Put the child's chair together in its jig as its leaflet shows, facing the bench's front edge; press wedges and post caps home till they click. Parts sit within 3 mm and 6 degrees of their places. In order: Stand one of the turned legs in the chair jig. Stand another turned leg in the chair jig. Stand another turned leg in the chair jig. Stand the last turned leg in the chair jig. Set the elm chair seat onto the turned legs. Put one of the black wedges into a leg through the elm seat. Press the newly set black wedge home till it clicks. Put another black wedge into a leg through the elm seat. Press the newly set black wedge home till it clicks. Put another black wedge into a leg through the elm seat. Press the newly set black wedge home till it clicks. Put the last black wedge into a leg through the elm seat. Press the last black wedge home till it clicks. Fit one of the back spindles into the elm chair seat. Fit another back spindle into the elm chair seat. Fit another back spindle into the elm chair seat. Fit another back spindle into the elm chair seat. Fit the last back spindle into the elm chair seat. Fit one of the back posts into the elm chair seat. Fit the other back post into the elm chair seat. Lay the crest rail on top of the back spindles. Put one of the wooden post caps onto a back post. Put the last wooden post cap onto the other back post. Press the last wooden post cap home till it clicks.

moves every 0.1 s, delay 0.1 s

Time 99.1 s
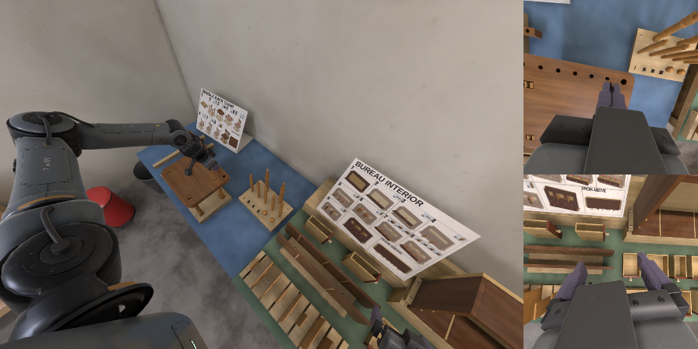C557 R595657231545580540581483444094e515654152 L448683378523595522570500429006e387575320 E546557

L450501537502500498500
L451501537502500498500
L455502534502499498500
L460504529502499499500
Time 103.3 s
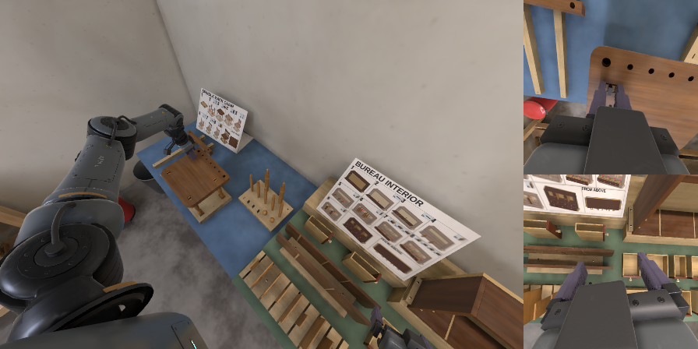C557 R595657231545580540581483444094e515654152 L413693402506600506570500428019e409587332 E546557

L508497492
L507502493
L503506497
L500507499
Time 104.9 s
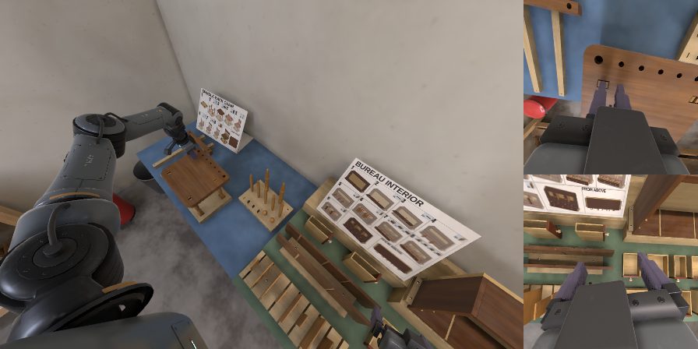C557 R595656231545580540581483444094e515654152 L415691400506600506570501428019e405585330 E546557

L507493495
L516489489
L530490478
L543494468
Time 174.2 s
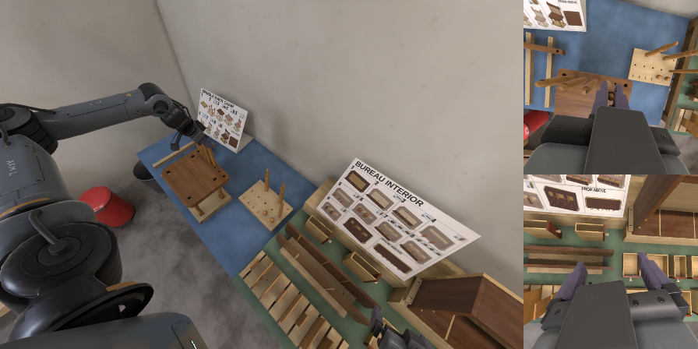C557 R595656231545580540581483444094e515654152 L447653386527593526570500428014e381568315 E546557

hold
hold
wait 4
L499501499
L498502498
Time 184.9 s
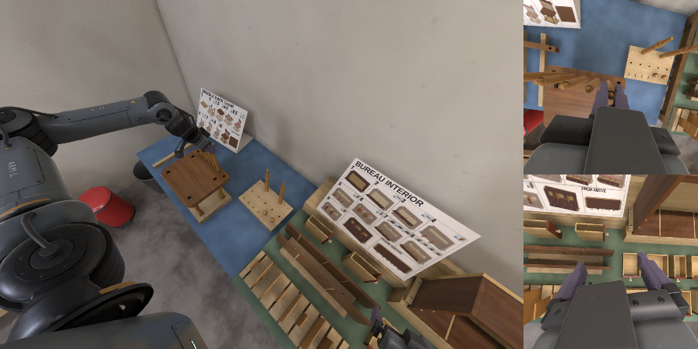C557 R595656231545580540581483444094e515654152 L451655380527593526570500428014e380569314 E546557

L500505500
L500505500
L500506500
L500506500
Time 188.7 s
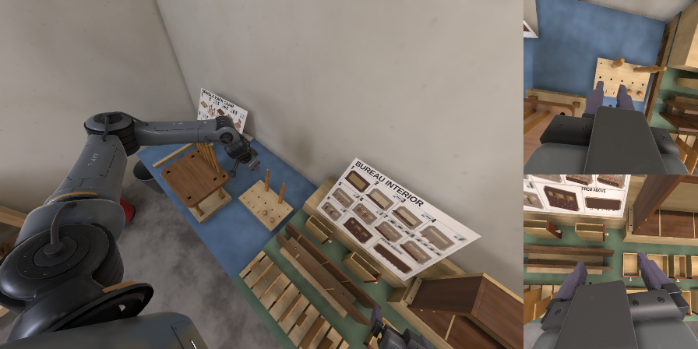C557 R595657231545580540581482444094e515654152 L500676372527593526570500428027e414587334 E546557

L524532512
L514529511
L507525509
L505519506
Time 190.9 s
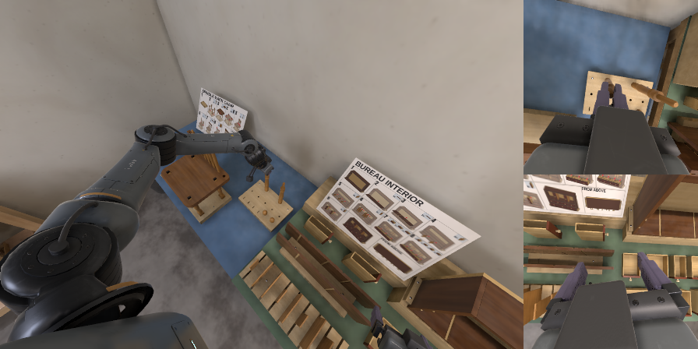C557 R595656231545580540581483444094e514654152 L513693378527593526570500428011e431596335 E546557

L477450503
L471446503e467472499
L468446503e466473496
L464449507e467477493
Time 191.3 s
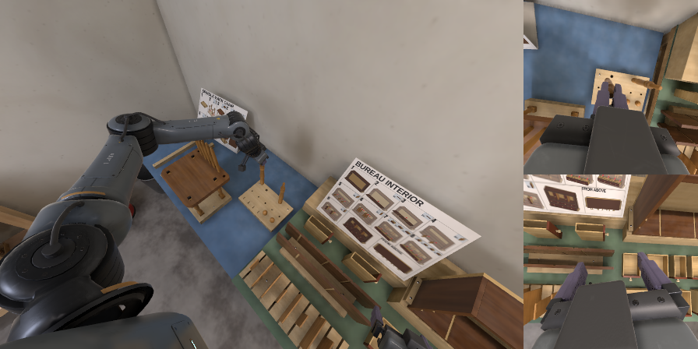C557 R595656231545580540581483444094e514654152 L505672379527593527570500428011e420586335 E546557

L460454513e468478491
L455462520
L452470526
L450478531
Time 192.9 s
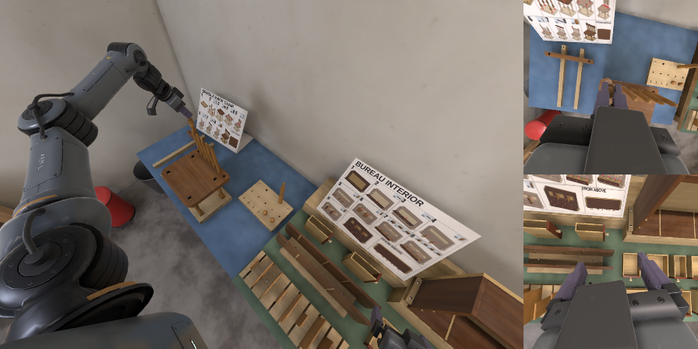C557 R595656231545580540581483444094e514654152 L422637416527593526570500428011e394572325 E546557

L496508498
L499505499
hold
L500500500
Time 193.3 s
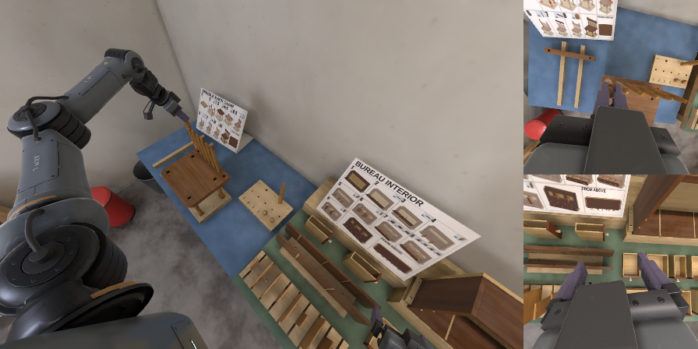C557 R595656231545580540581483444094e514654152 L419641414527593526570500428011e391572323 E546557

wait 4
L500501500
L500503499
L500504498
L500504498
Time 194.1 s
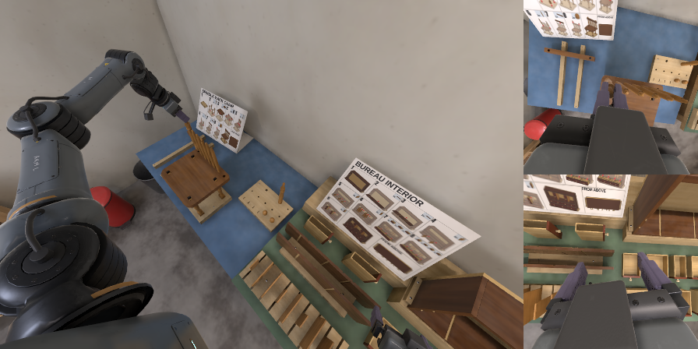C557 R595656231545580540581483444094e515654152 L419641414527593526570500428011e391572323 E546557

L500505500
L500505500
L501504500
L500504500
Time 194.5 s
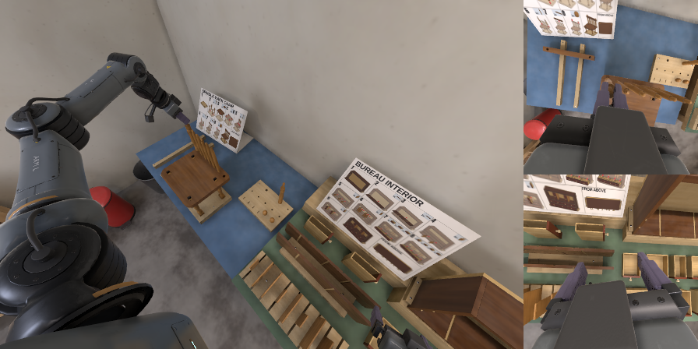C557 R595656231545580540581483444094e515654152 L419644413527593526570500428011e391572323 E546557

L500505500
L500505500
L501505500
L501504501
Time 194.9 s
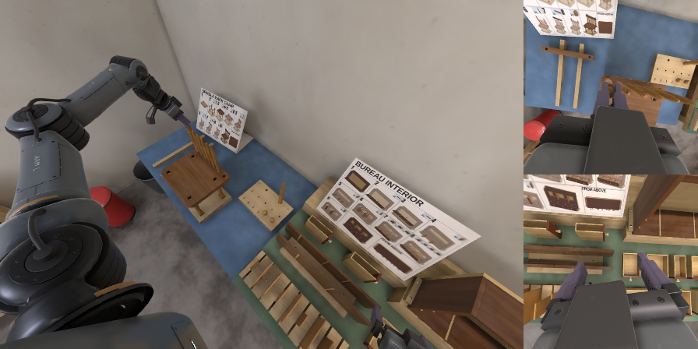C557 R595656231545580540581483444094e515654152 L419646413527593526570500428011e390572323 E546557

L500504501
L500504500
L500503500
hold
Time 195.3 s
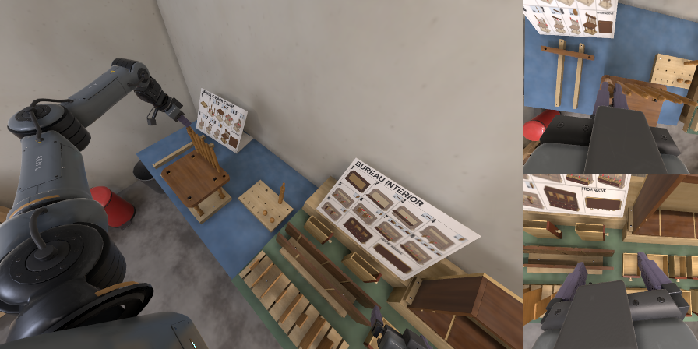C557 R595656231545580540581483444094e515654152 L419647414527593526570500428011e391573323 E546557

hold
L500500499
hold
hold
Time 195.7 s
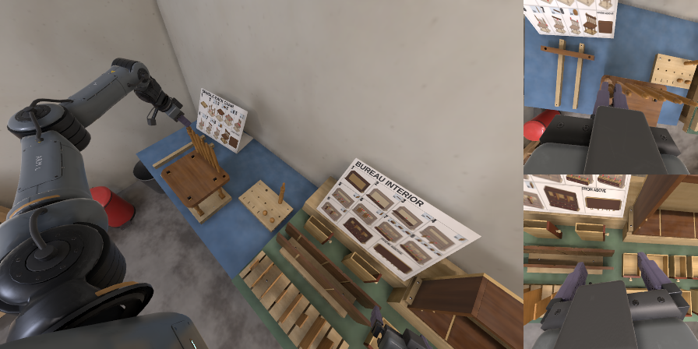C557 R595657231545580540581483444094e515654152 L419647414527593526570500428011e391573323 E546557

hold
L500501500500500500519
hold
hold
hold
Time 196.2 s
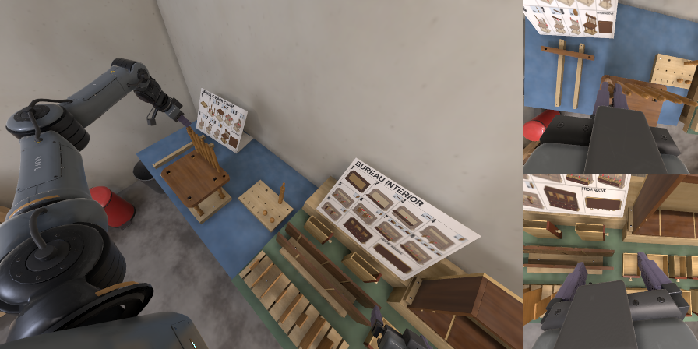C557 R595656231545580540581483444094e515654152 L419647413527593526570500428011e390573323 E546557

hold
hold
hold
hold
L493492493
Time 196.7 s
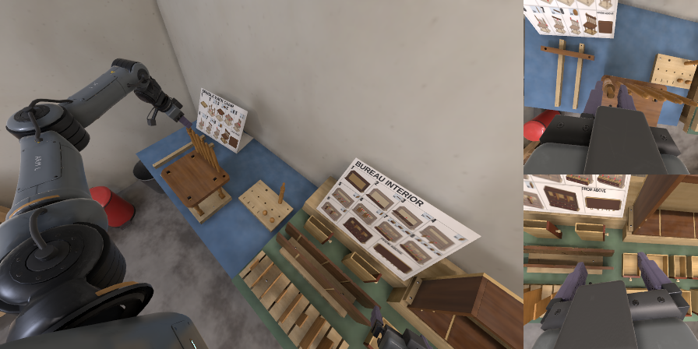C557 R595656231545580540581483444094e515654152 L419647413527593526570500428030e390573323 E546557

L487484485
L486479477
L495478470
L517487465
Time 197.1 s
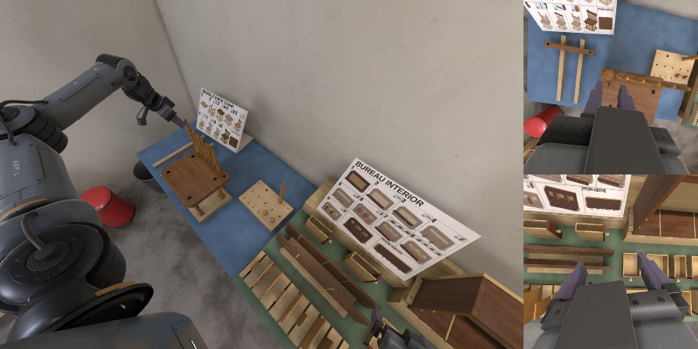C557 R595656231545580540581483444094e514654152 L415640406527593527570500429030e383569317 E546557

L539499463
L551504461
L551504460
L550504461
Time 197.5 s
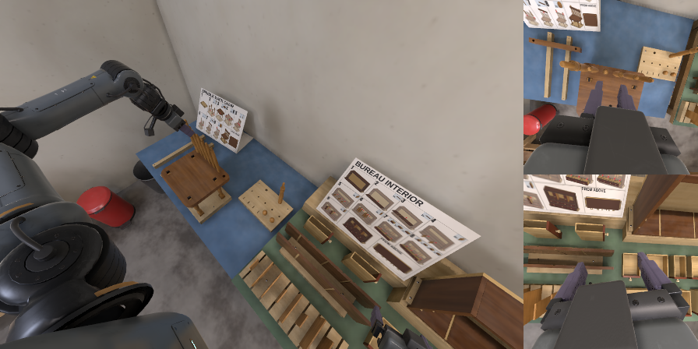C557 R595656231545580540581483444094e514654152 L431639389526593527570501429030e376566308 E546557

L551504462e504505505
L552506463e509506510
L553508465e513508516
L553513468
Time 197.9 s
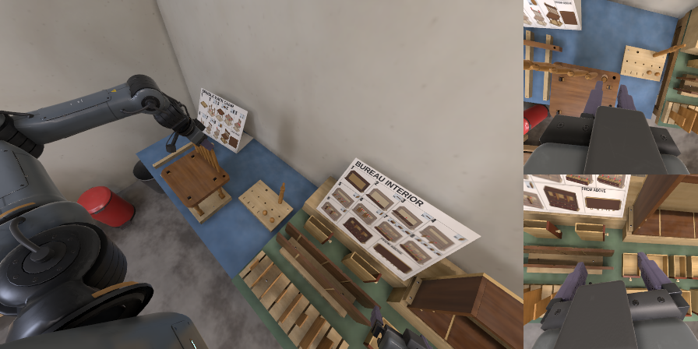C557 R595656231545580540581483444094e515654152 L454641373526593527570501429030e377567310 E546557

L555516473
L555522478
L555526483
L554530487
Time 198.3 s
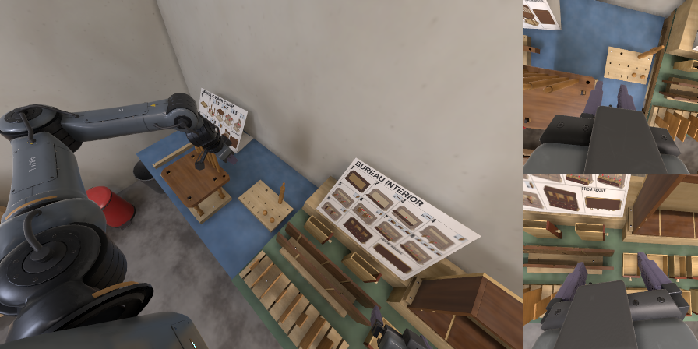C557 R595657231545580540581483444094e515654152 L478650361527593526570500428030e388572321 E546557

L554532491
L553534494
L552535495
L552534495
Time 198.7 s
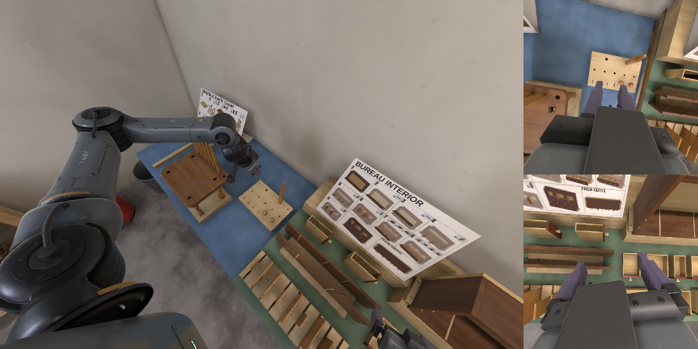C557 R595656231545580539581482444094e515654152 L502664358527593526570500429030e409581333 E546557

L552535495e553521509
L549535497
L543535499
L531535502
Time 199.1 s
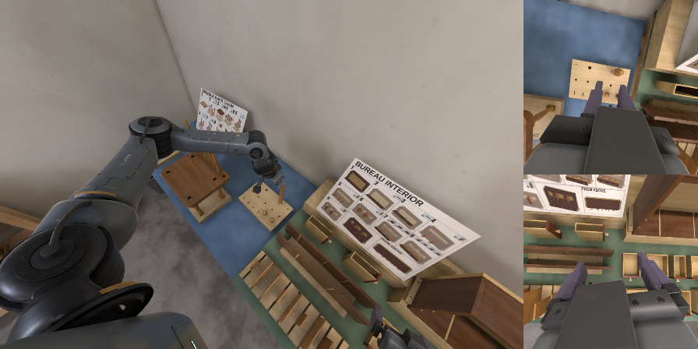C557 R595656231545580539581482444094e515654152 L524680356527593526570500429030e432591337 E546557

L519533506
L510527508
L505520508
L502511505
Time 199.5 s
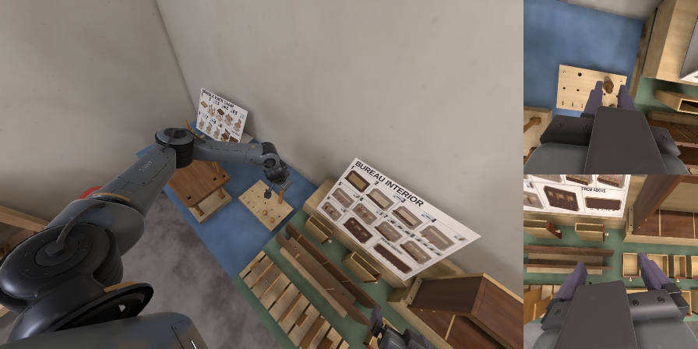C557 R595656231545580540581482444094e515654152 L533694358527593526570500429030e445600334 E546557

hold
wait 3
L500500500500500500470
hold
hold
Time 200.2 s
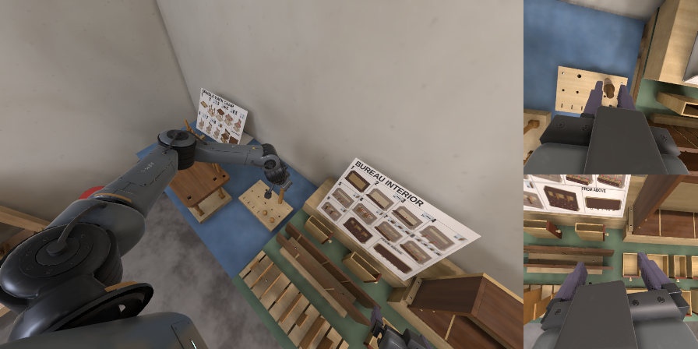C557 R595656231545580540581483444094e515654152 L533695359527593526570500428030e445601334 E546557

hold
hold
hold
hold
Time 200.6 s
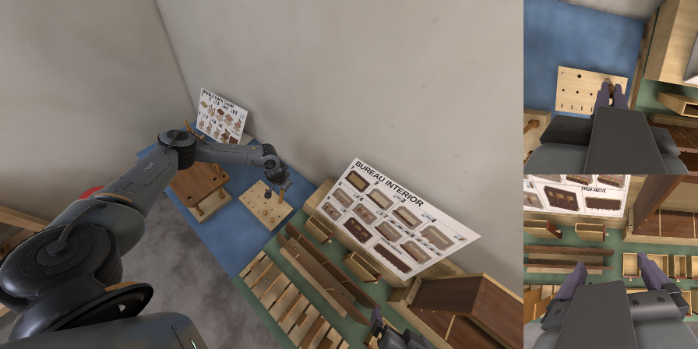C557 R595656231545580540581483444094e515654152 L533695359527593526570500428011e445601334 E546557

hold
L500487500
L498472499e493486505
L489459495e484479507
L479453489e473476507
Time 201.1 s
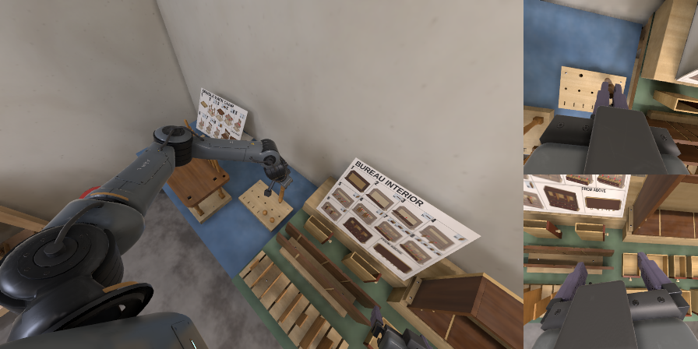C557 R595657231545580540581483444094e514654152 L532687358527593526570500428011e444598335 E546557

L473450485
L471449483
L470449483
L470449483
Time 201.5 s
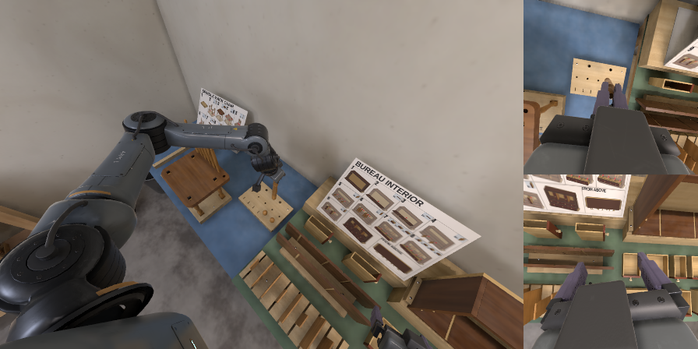C557 R595656231545580540581483444094e514654152 L520664351527592527570500428011e431588337 E546557

L468451485
L465453489e468470495
L457462501e458473489
L450473514e449482482
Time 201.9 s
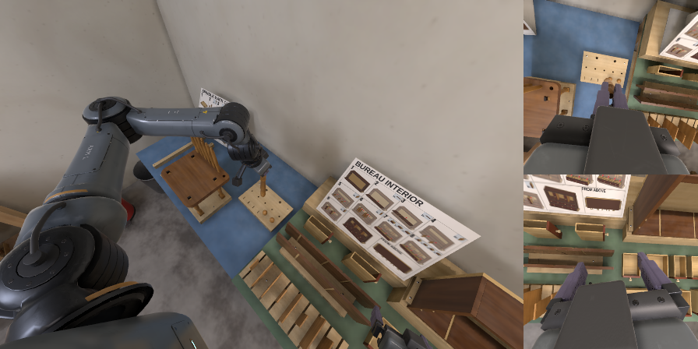C557 R595656231545580540581483444094e514654152 L505643346527592527570500428011e417577336 E546557

L447485523
L448492530
L449496533
L449497533
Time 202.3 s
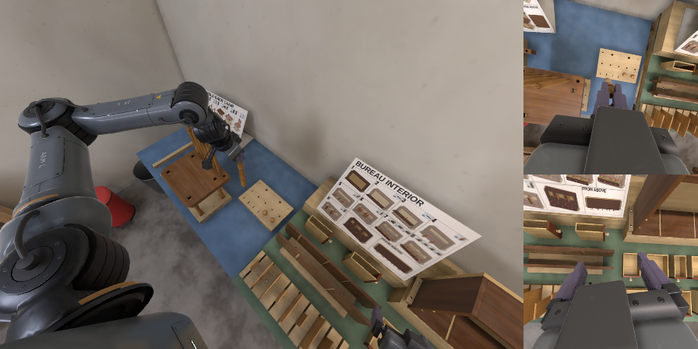C557 R595656231545580540581483444094e514654153 L482637357527593526570500428011e395571326 E546557

L453499531
L459501528
L472506521
L483510514
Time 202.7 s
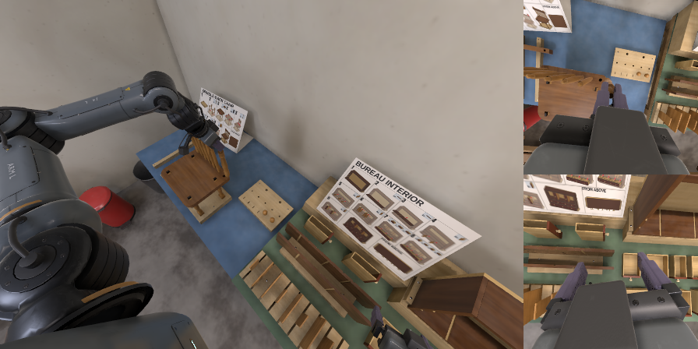C557 R595656231545580540581483444094e514654153 L463637370527593526570500428011e382570316 E546557

L491510508
L494507505
L497503503
hold
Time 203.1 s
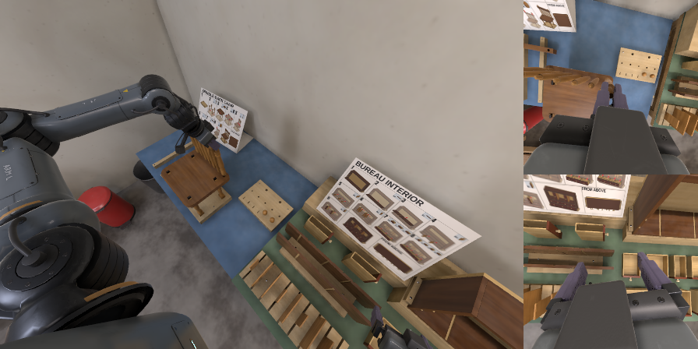C557 R595656231545580540581483444094e514654152 L459641373527593526570500428011e380569314 E546557

hold
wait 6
L501500500
hold
hold
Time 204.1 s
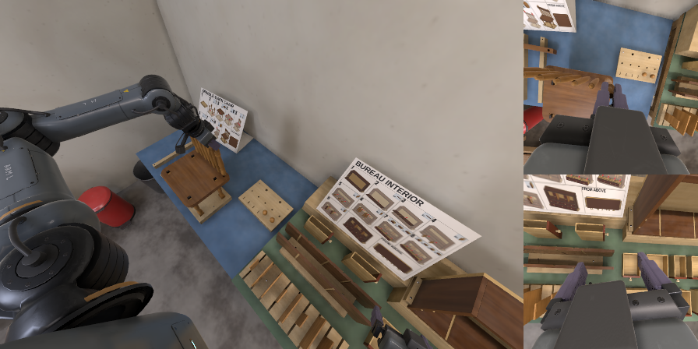C557 R595656231545580540581483444094e514654152 L459641373527593526570500428011e380569314 E546557

hold
L499501499
L499502498
L499503498
L499504499
L499505500
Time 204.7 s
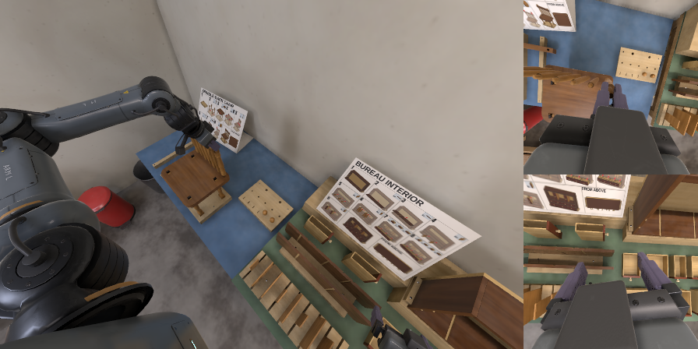C557 R595656231545580540581483444094e514654152 L459642373527593526570500428011e380569314 E546557

L500506500
L500506500
L500505500
L500505500
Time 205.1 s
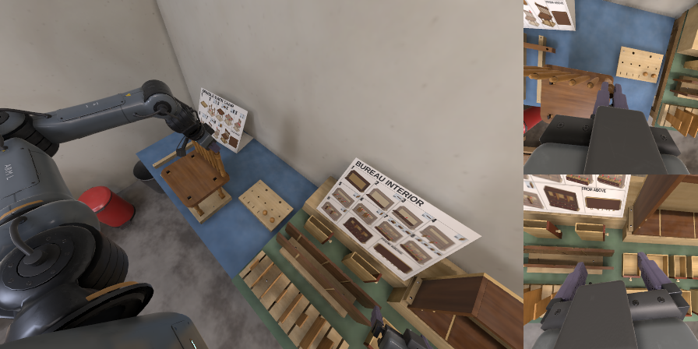C557 R595656231545580540581483444094e514654152 L459644373527593526570500428011e380569314 E546557

L500505500
L500505500
L500504500
L500503500
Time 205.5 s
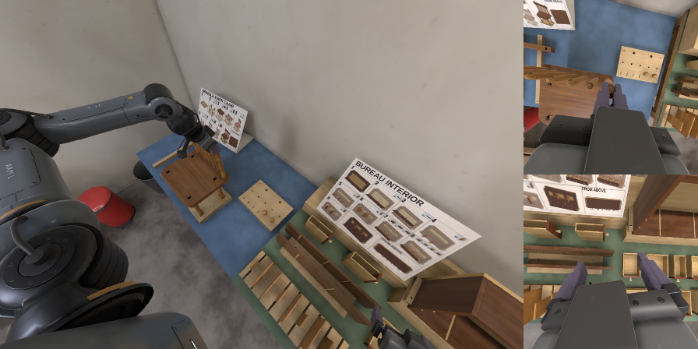C557 R595656231545580540581483444094e514654152 L459647373527593526570500428011e380569314 E546557

hold
L500502500
hold
hold
hold
L500500500
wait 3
L500500500500500500519
hold
hold
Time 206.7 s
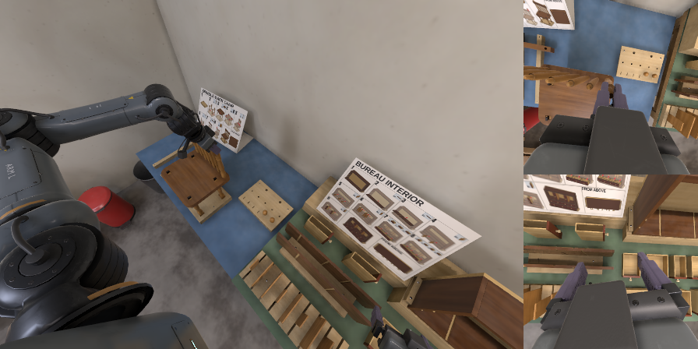C557 R595656231545580540581483444094e514654152 L459647373527593526570500428011e380569314 E546557

hold
hold
hold
hold
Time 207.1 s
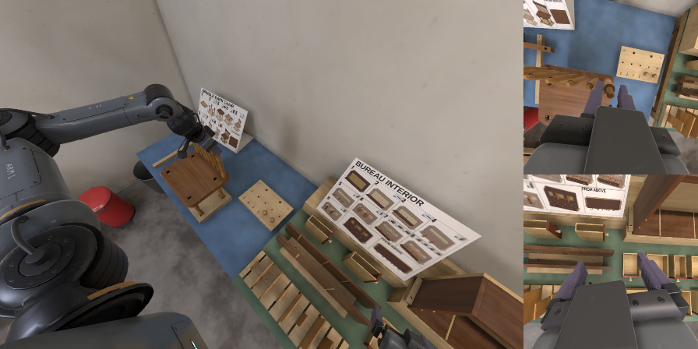C557 R595656231545580540581483444094e514654152 L459647373527593526570500428030e380569314 E546557

hold
L493493493500500500514
L485484486
L478478481500501500500
L472476480500503499500
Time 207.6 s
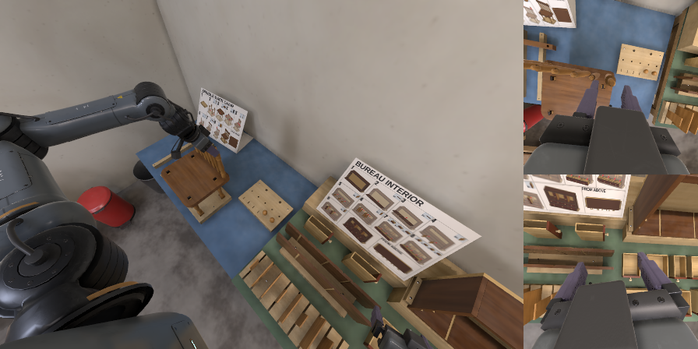C557 R595656231545580540581483444094e514654152 L454642369527593526570500428044e377568310 E546557

L460479484500508498500
L448487488500513499500e474495456
L444498493498516503500
L448508498497515507500
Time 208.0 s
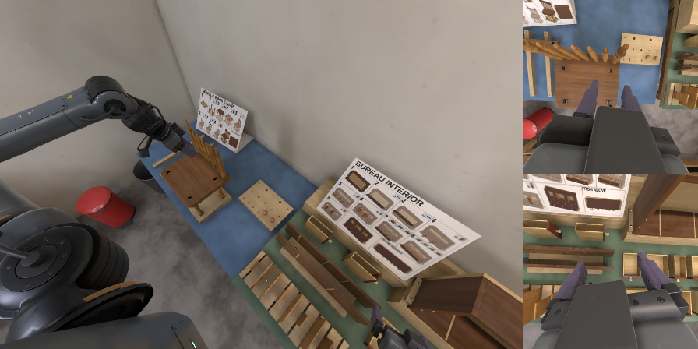C557 R595656231545580540581483444094e514654152 L435635362531592522559500419044e366565294 E546557

L461512501497511508500
L474510500497508507500
L488506500498504504500
hold
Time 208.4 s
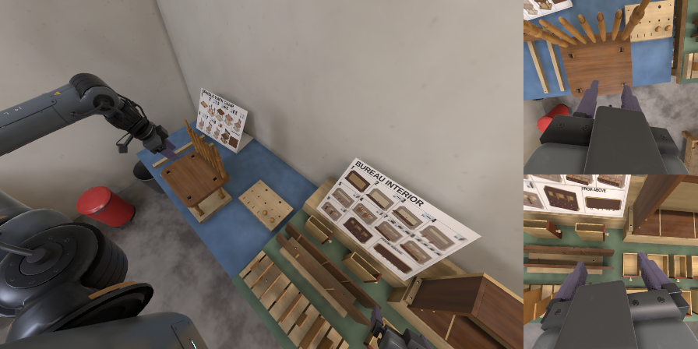C557 R595656231545580540581483444094e514654152 L420639362524596513545501411044e365562290 E546557

hold
L500500500
hold
B502505495
B507514486
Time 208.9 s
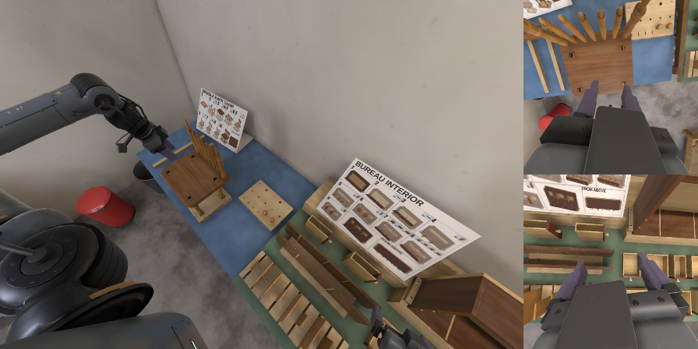C557 R595656231545580540581483444094e515654152 L420639362524596513545501411044e365562291 E546557

B512525475
B517534466
B521542458
B525548451
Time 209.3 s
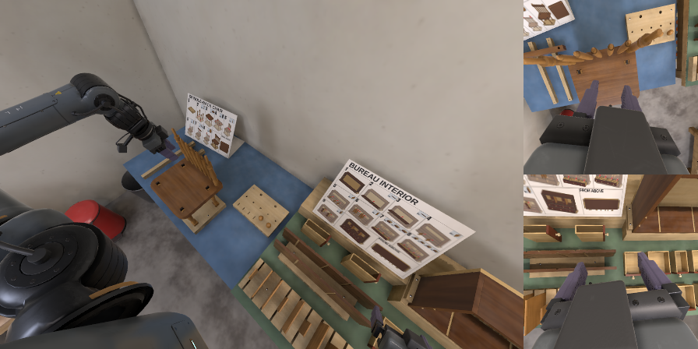C557 R595656231545580540581483444094e516654151 L420639362524596513545501411044e364562287 E546557

B528552446
B530555443
B530557441
B530557441
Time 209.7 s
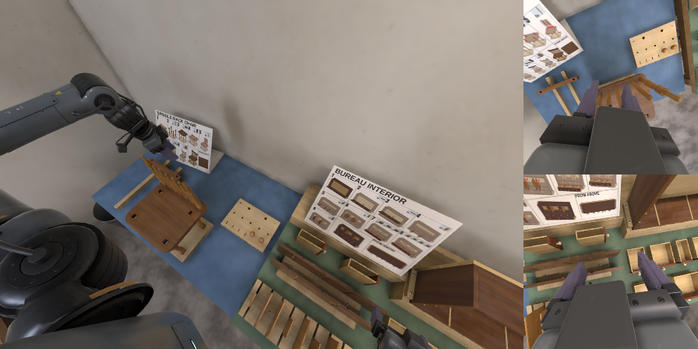C557 R595656231545580540581483444094e517654150 L420639362524596513545501411044e364562285 E546557

B529555443
B527552447
B524547452
B521540459
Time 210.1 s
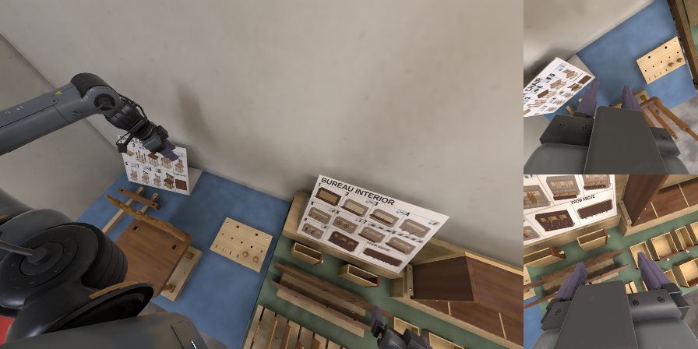C557 R595656232545580540581483444094e516654150 L420639362524596513545501411044e364562286 E546557

B517531468
B511522477
B506513487
hold
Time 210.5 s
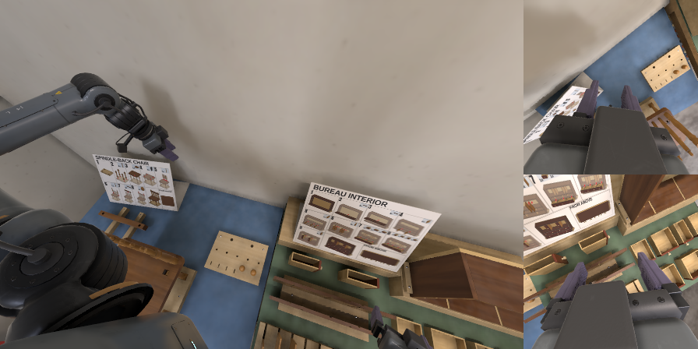C557 R595656232545580540581483444094e515654151 L420639362524596513545501411044e365562290 E546557

hold
hold
hold
hold
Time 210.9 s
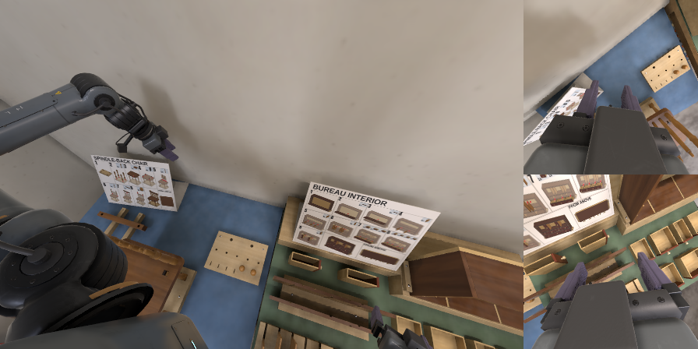C557 R595656231545580540581483444094e514654152 L420639362524596513545501411044e365562291 E546557

L489511500498504505500
L477523500496507510500e508494514
L468535500493510514500e512492521
L462545499492512517500e517498528
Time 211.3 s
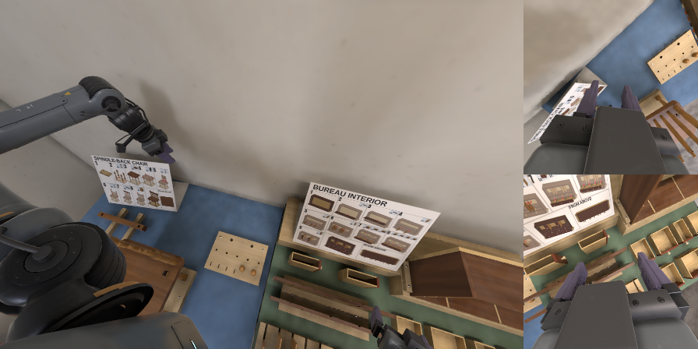C557 R595657231545580540581483444094e515654152 L413646362515599508538501408044e366561294 E546557

L460551496492512518500
L461553494492512518500
L461554491493512518500
L462554489494511517500
